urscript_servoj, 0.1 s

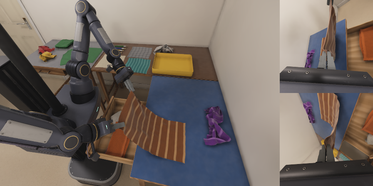R joints -1 7 -8 141 100 28 -30, 400 -115 1063, 60 60 -53, -69 5 -72, 2. L joints 69 22 75 137 48 4 -165, 409 105 1069, 54 -62 -57, -70 5 -71, 2. Torso joints 573. Base. Camera 550 -405 1589, -13 68 -72, 99 14 -5
servoj([-0.0121, 0.1229, -0.1404, 2.4561, 1.7519, 0.4954, -0.5200]) # right
rq_move(251) # right
servoj([1.2045, 0.3792, 1.3052, 2.3839, 0.8395, 0.0676, -2.8746]) # left
rq_move(251) # left
set_torso([0.573])
set_base([0.000, 0.000, 0.0000])

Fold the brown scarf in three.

servoj([-0.0033, 0.1139, -0.1522, 2.5179, 1.8202, 0.5169, -0.6189]) # right
rq_move(255) # right
servoj([1.2990, 0.4374, 1.3966, 2.4482, 0.9137, -0.0001, -2.9922]) # left
rq_move(246) # left
